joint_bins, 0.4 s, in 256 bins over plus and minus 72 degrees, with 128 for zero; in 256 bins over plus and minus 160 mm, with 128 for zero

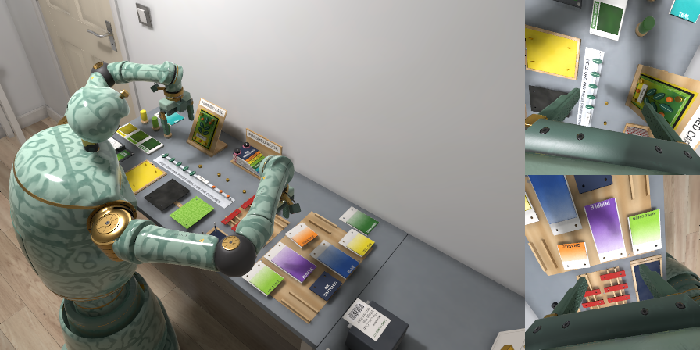R joints 119 52 -99 100 -118 112 -99, 533 -283 136, -1 -1 -100, -94 -33 1, 92. L joints 114 65 -85 118 143 -125 28, 456 303 160, 1 1 -100, 94 34 1, 110. Torso joints 209. Base. Camera 85 -1009 1096, 36 65 -67, 87 -49 0

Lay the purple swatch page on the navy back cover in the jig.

112 128 127 129 124 112 137 204 128 128 128 128 128 128 128 255 128 128 128 128
